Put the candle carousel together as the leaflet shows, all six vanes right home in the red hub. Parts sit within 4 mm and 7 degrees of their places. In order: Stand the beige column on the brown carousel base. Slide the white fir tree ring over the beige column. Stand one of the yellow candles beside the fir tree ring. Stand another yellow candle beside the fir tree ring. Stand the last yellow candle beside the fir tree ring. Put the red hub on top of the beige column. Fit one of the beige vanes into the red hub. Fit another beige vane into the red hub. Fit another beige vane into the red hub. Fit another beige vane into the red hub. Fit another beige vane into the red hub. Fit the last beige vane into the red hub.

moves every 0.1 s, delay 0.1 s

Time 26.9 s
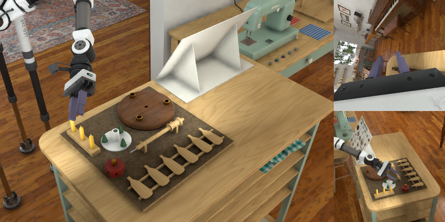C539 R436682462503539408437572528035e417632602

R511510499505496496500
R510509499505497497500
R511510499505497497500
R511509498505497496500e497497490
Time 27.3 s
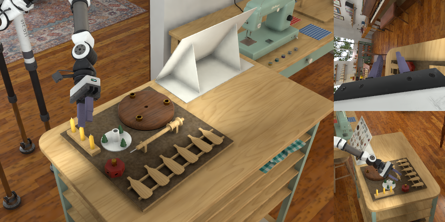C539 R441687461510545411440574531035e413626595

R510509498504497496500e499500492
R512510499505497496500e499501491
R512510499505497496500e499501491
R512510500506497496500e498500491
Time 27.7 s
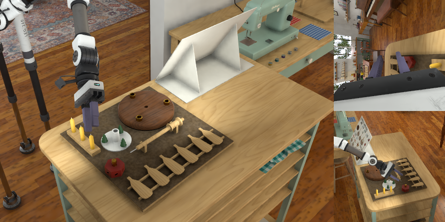C539 R446691460516551415443575534035e412626591

R513510501506496496500e498500491
R514510501506496496500e498500490
R514510501506497496500e498500490
R514510502506497496500e497500489
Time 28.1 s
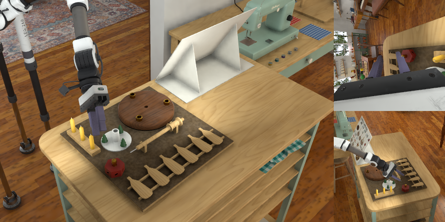C539 R452695460523556421446575538035e412626587

R516512502507495495500e496500487
R529519507513492491500e496504481
R540524511519488488500e500513478
R545524517521486487500e504521479
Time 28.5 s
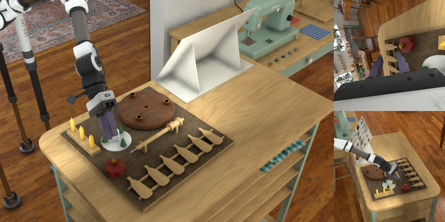C539 R462702462536565433450574545035e411628581

R545522522522484487500e506526481
R542519528524483488500e506530481
R538516532524483489500e505531480
R531514534524483491500e503533481
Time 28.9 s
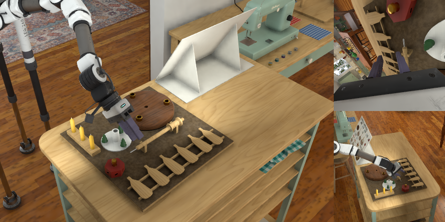C539 R481710472561572467452567557035e413638573

R524511534523484493500e501532480
R515511531521485496500e498529479
R509511528518487498500e497525482
R505511522514490499500e496520485
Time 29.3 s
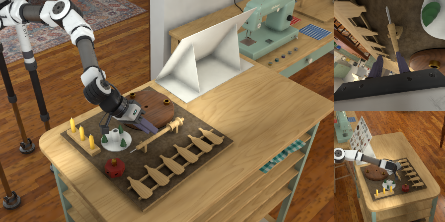C539 R490715486571571505443552564035e414651565

R502510515509493499500
R500505507505496500500
R500502502502499500500
hold
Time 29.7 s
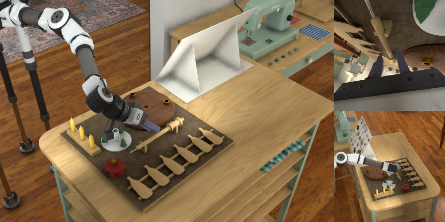C539 R491718491570569519438545564035e412657560

hold
R502502501
R506505502
R510508504
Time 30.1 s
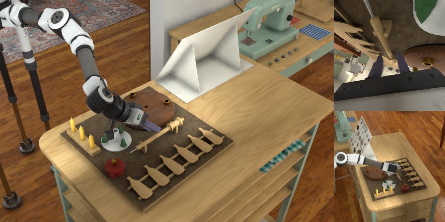C539 R492719491570568519438545565035e412658560

R513510504499499500500
R513511504
R511511503
R508508502
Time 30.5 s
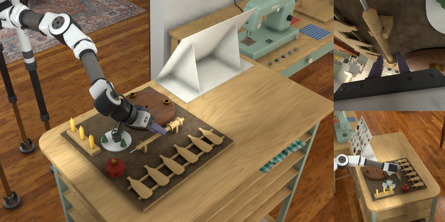C539 R497723493570569519438546564035e412662559

R505505502
R503502501
hold
hold
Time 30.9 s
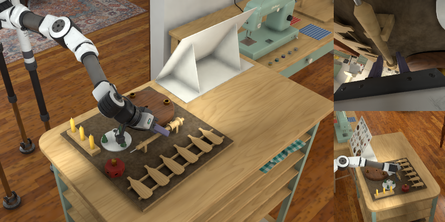C539 R499725494570569519438546564035e412665558

R500500499500500500465
hold
hold
hold
hold
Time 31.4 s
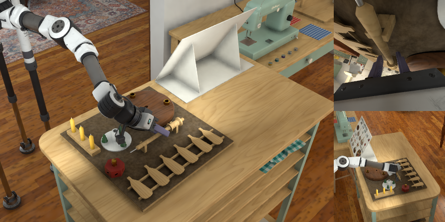C539 R499725493570569519438546564035e412665558

hold
hold
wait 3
R500495500
R499489501499500500500
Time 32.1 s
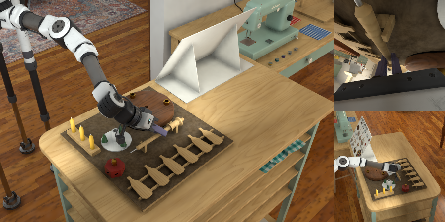C539 R499725493570569519438546564012e412665558

R499480502495497500500
R498473504491493501500
R496470507484489502500
R495470511478486502500
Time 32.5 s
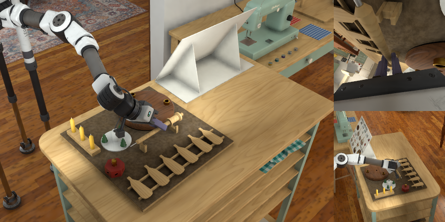C539 R499718494569570518435550557012e413659561

R494471513473483502500
R493472514471480503500
R492474515469479503500
R492476516469479503500
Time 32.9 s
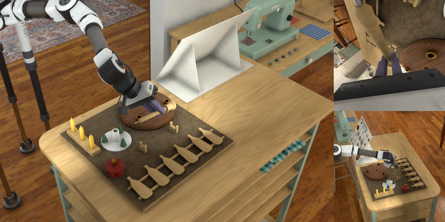C539 R496705499563577506423562518012e418648576

R491481520469479503500e507488552
R490486522469480503500e508498557
R489489526469480502500e505500559
R489491528468479503500e500499558
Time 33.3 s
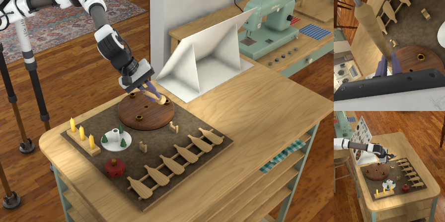C539 R492697507561579489423555467012e421642598

R489492529468479503500
R489493528469480503500
R490496526472481502500
R492500523476484502500
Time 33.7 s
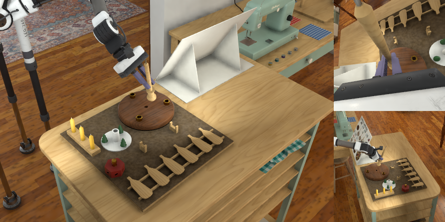C539 R487693520564572472438526426012e420642622

R494505517482488502500
R496510511488492501500
R498510505494496501500
R500509502
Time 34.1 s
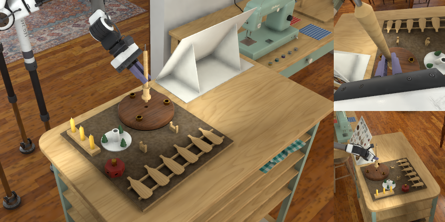C539 R485694527568565465453501412012e418648635

R500505500
hold
hold
hold
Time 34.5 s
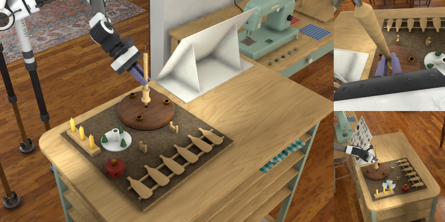C539 R484697528568565465454499411012e419650635

R500501500
R500504500500500499500
R499506500
R499506500
R500505500
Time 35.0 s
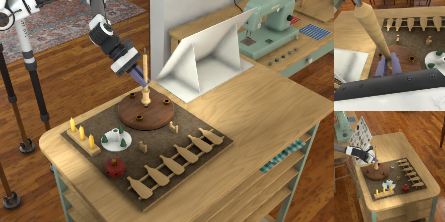C539 R484698528568564465454500411012e419650635

R500505500
R500506500
R500506500
R500506500
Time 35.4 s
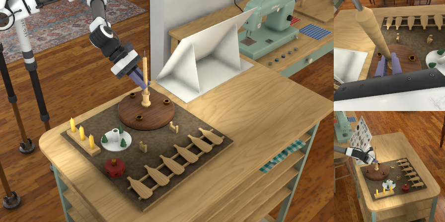C539 R484701528568564465454500411013e419652635

R500506500
R500506500
R500506500
R500506500
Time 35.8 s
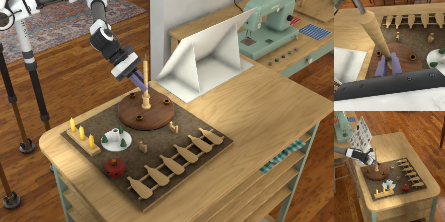C539 R484703528568564465454500411013e419654635

hold
hold
R500500500500500500525
hold
hold
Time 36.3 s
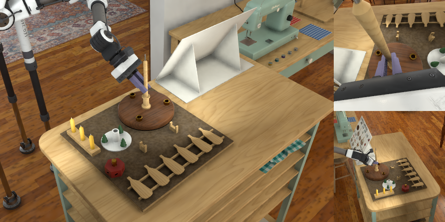C539 R484704528568564465454500411013e420654635

hold
hold
hold
hold
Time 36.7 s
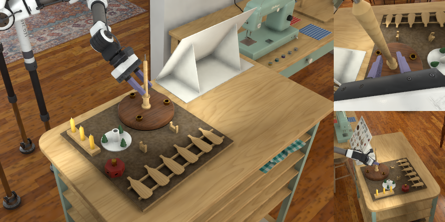C539 R484704528568564465454500411038e420655635

hold
R497496502
R492493504
R485489503500501500500
R478488499500502500500
R474491487500505500500
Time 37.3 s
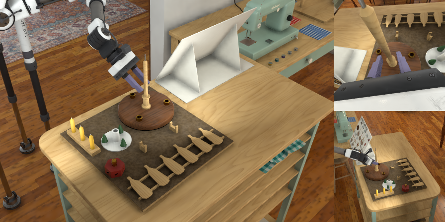C539 R481702529568564464454500411038e419653637

R473497473500508500500e503495489
R472505457500511500500e509501475
R472511447500512500500e512507467
R474515444499513500500e512511465
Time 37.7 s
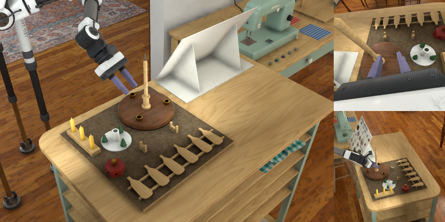C539 R469700518564564457444500417038e420651633

R476516447499512500500
R481517456499510500500
R486518466500508500500
R493515480500505499500
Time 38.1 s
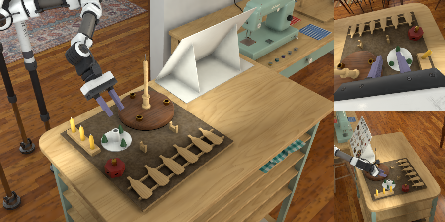C539 R459707496556563446431499428038e424657618

R497510491
R499505498
hold
R500500500
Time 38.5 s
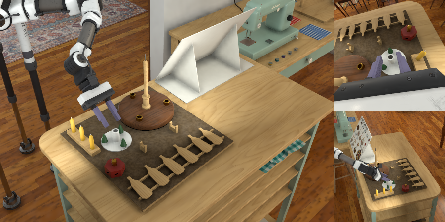C539 R457712491554563444428500431038e425660614

hold
R501501500
R502505499
R503510497
R504516495e501507494
R505519494
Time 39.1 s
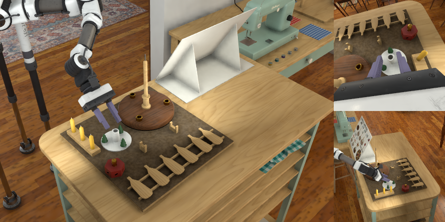C539 R458714490554563444428500431038e426662613

R505516495
R503510497
R501505499
R500502500
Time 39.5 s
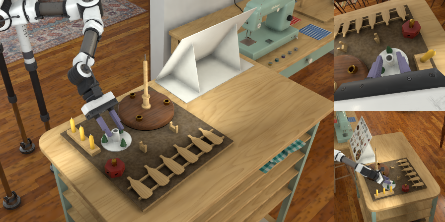C539 R460720488554563444428500431038e426666610

hold
R500500500500500501462
hold
hold
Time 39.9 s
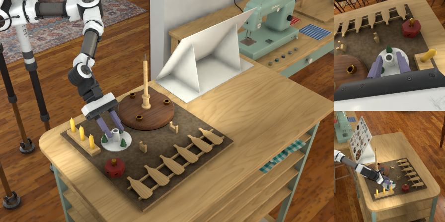C539 R460721488553563444428499431038e426666610

hold
hold
hold
hold
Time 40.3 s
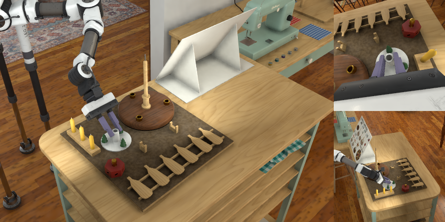C539 R460721488553563444428499431023e426666610

hold
R500493500
R500485501
R501472503
R503460506e496472509
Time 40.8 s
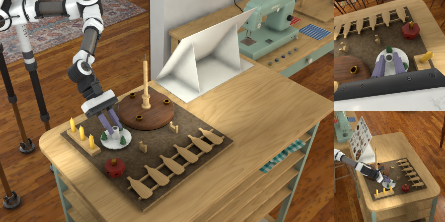C539 R460717488553563444428499431023e426664611

R506450511e494466513
R509443516e492466517
R511441521e489465521
R512441524
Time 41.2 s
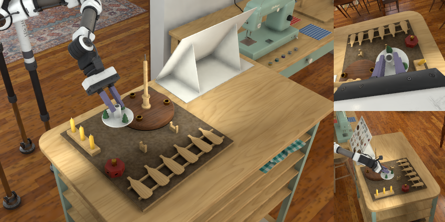C539 R462695494553563444428499431023e424651616

R512442524e489478522
R513444524e494494519
R515447526e494495518
R518451529
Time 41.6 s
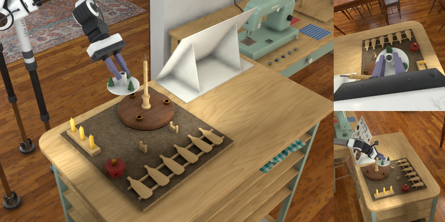C539 R468670504553564444428499431023e419642625

R521460534
R526473539
R527488538
R524498533
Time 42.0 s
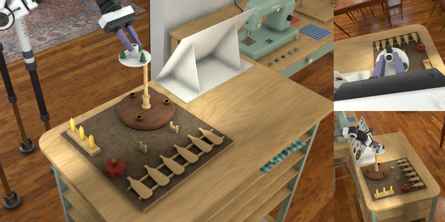C539 R478655520553564444428499431023e416640634

R516502521
R509503511
R503503504
hold
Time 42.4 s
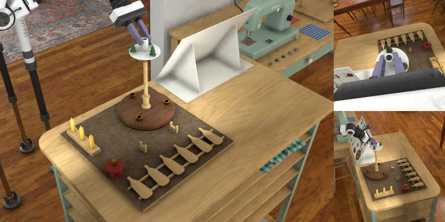C539 R484656527553563444428499431023e415643639

hold
R500500500
hold
R500501500
R500503500
R500507500
R500511500
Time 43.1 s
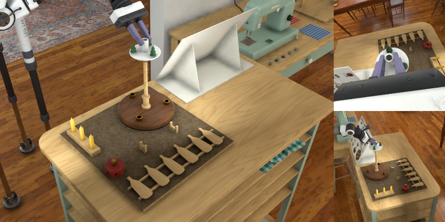C539 R484657528553564444428499431023e415643640

R500514500
R500516500
R500519500
R500523500
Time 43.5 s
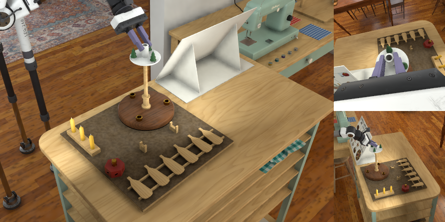C539 R484662527553563444428499431023e415646641

R500529500
R500535500
R500538500
R499540500
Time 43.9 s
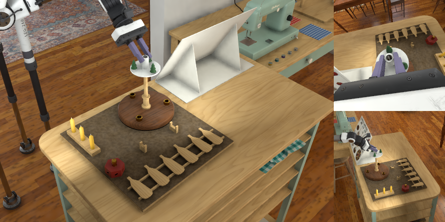C539 R484674527553563444428499431023e416651643

R499540500
R500538500
R500533500
R500527500
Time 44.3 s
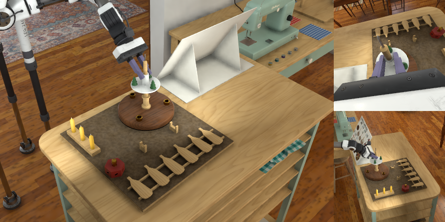C539 R484691527553563444428499431023e417659644

R500520500
R499514500
R499509500
R500506500
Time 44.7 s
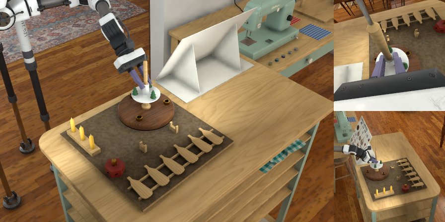C539 R484701527553563444428499431023e418665644

hold
hold
R500501500500500500512
hold
hold
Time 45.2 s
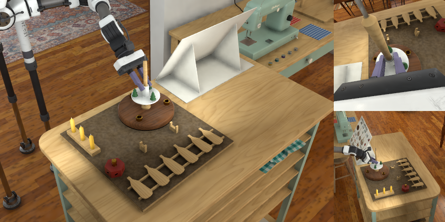C539 R484702527553563444428500431023e418666644

hold
hold
hold
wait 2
R498496503
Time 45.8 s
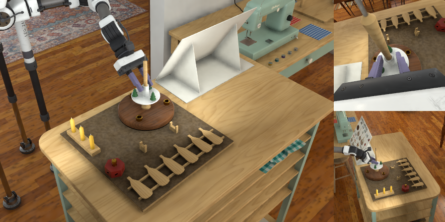C539 R484702527553563444428499431035e418666644

R495492505
R488486508
R480482508500499501496
R471484502e494485507
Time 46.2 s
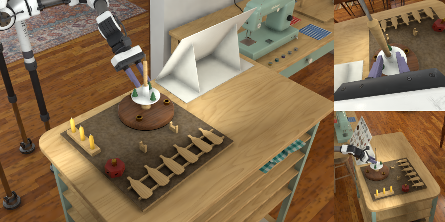C539 R480698530553563444428499431035e416664647

R463490493501499500500
R454500482501498500500
R448507473501497501500
R447511469501497502500
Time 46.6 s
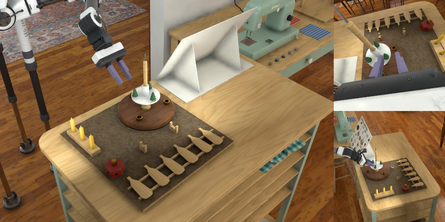C539 R463695526555564446430500429031e415659648

R447512469501497501500e514497468
R446512469501497501500
R446512469501497501500
R448513470501498501500
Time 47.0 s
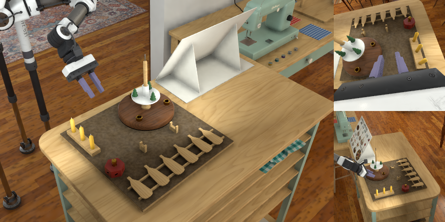C539 R439700513556565449433499425031e421659635

R452513472501498501500e510500451
R462515476501498501500e507502455
R473516481501498501500e504504463
R486513488
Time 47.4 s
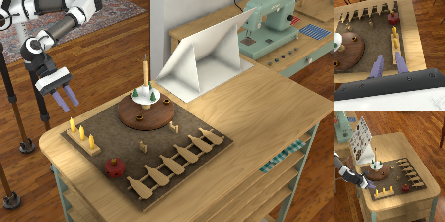C539 R421706502557567452436499423031e425659614

R495510494
R499505498
hold
hold
